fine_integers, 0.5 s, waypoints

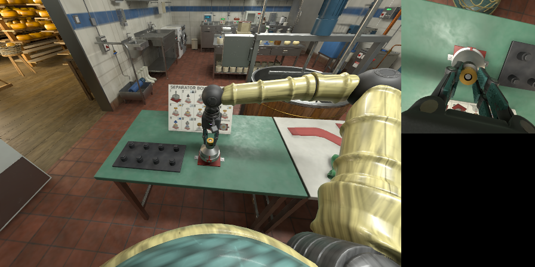R 598 -210 156, 0 0 -100, 47 89 0, 33. Head -16 42. Camera 130 -25 653, 71 -20 -68, -28 -96 0
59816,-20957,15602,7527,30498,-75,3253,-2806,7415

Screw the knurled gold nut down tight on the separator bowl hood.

59723,-20686,15553,21646,22788,-8,2289,-2800,7415
